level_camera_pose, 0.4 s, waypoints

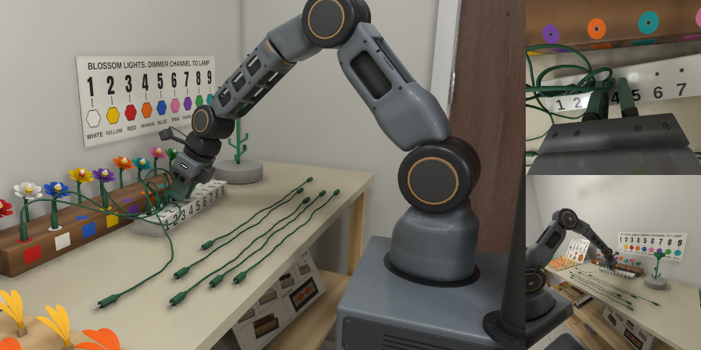R -189 308 1010, -44 88 16, 35 1 94, 20. Base. Camera 366, 0 25 97, 100 0 0
R453577503456588516535501594020 B500500500

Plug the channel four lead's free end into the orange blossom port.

R456544489478596514557501582020
